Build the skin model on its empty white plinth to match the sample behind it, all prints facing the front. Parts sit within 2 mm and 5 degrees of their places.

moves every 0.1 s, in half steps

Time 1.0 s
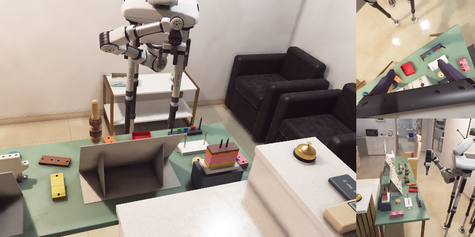C533 R517678634499600500600501499110e437657646

hold
B503498499
B510494497
B520487493
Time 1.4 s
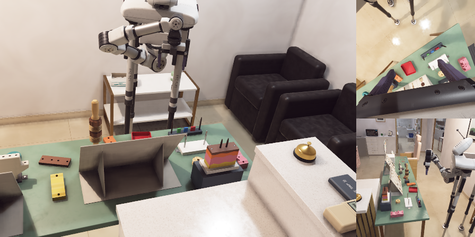C533 R515677632499600500600501498110e436657645

B530481490
B540474486
B548470484
B554465482
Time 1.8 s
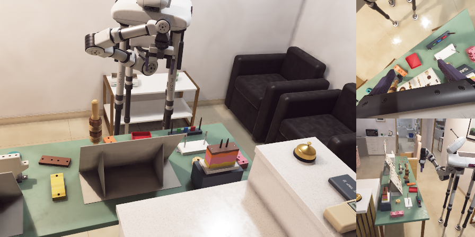C533 R499678614499600500600501494110e422657633

B557463481
B559461480
B559462480
B558463480
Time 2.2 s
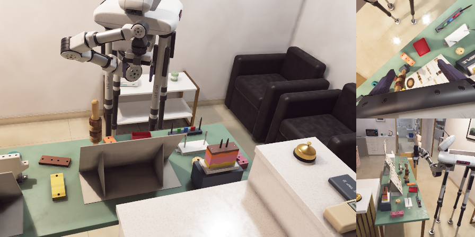C533 R475678591499600501599501489110e399657614

B554465481
B548468483
B541473486
B533479489
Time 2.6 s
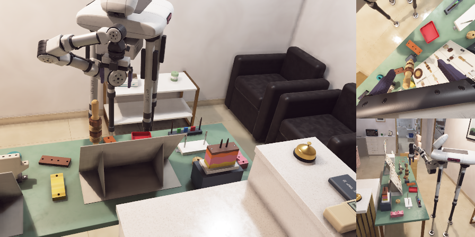C533 R456678575500600501599501485110e379657599

B523485492
B513492496
hold
hold
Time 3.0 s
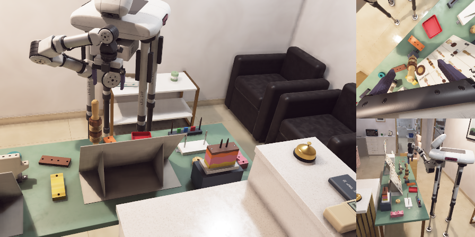C533 R449678569500600501599501483110e372657594

hold
hold
hold
hold
hold
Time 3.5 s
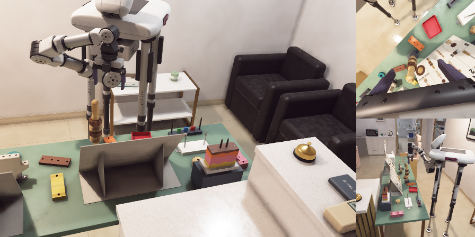C533 R450678569499600500599501483110e373657594

R490504486500516500460
R475510469500536500460
R457514453500556500460
R447518445500566500500
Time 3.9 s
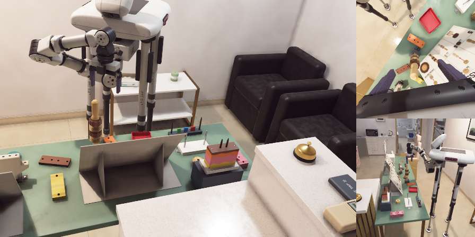C533 R446679565499600501595501468110e371657598

R441518441500574500460e483486546
R439518439498576500500
R440518437498576500500
R444520435498574500500
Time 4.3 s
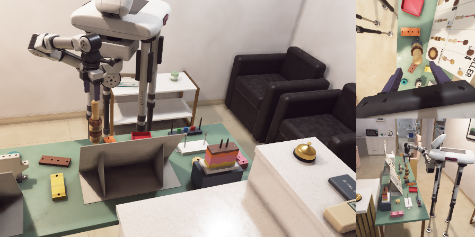C533 R433683552500600501562501421070e368654606

R448520433500576500500e498506496
R452520433500576502500e502508486
R454522431498576502500e506504484
R458526429498574502500e503514476
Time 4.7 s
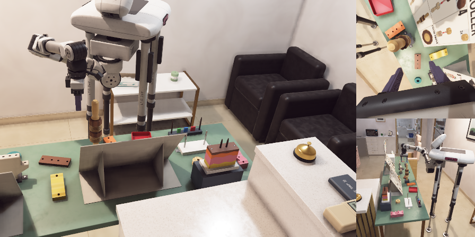C533 R423687539500600501513501401068e368655604

R462530427498574500500e505516470
R464536425500576500500e511508470
R466540425498576500500e515504470
R470548423498574500500e509528456
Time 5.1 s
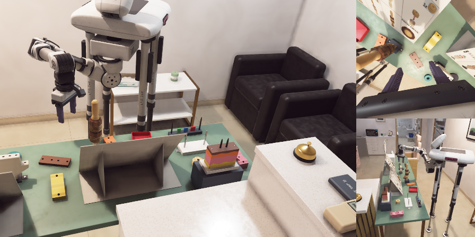C533 R415694524500600502461501408068e370657598

R474564421498574500500e509540450
R476580421498574500500e511538452
R482594426498566502500
R486606434498558500500
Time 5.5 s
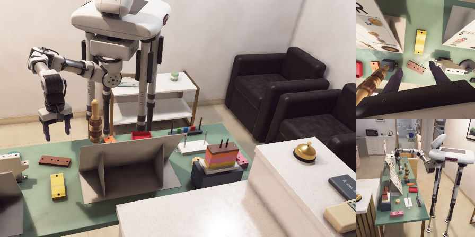C533 R410709509500600501421501438068e373664588

R493618448498546500500
R495624460498534500500
R499626472498522500500
R500622482500514500500
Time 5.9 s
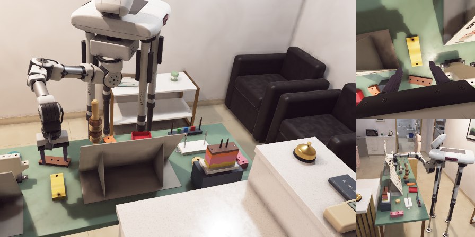C533 R409733500500600501408500461068e373675582

R502606490500508500500
R502584496
R502558500
R500538500
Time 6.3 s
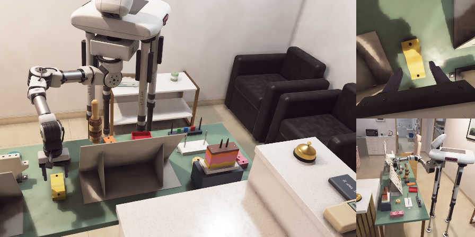C533 R409751499500600501407500465068e372683580

R500518498
R500508500
hold
hold
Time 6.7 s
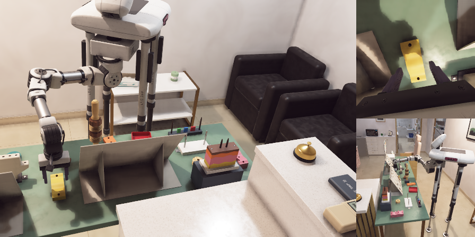C533 R409754499500600501407500464068e372685580

hold
R500470500500498500500
R500438500500492500500
R500406500500472500500
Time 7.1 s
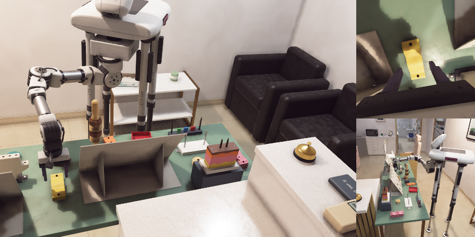C533 R409748499500600501407500462068e372682580

R500398500500452500500
R500412500500436500500
R500434500500428500500
R500456500502422500500
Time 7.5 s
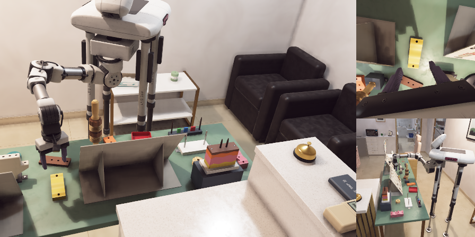C533 R409731499500600501430500429068e373675581

R502468498502422500500
R502480500500422500500
R500484500500422500500
R498488502500420502500
